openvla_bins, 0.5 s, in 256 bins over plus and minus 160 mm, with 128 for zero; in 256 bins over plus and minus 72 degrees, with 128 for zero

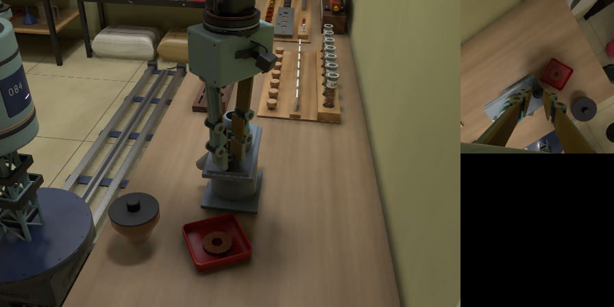R -2 -4 843, -2 82 57, -76 36 -54, 31. Camera 637, 1 -82 -57

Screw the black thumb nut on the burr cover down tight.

128 129 128 128 132 131 0
